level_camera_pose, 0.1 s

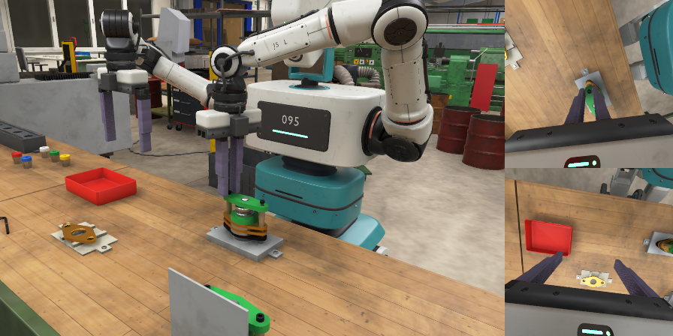R -290 241 906, 0 100 0, 78 0 -62, 128. L -42 304 776, 0 100 0, 80 0 60, 19. Base. Camera 418, 1 32 95, 100 -2 0
R428560477500600500578500438128 L490576444500600500580500560019 B500500500

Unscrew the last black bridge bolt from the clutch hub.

hold
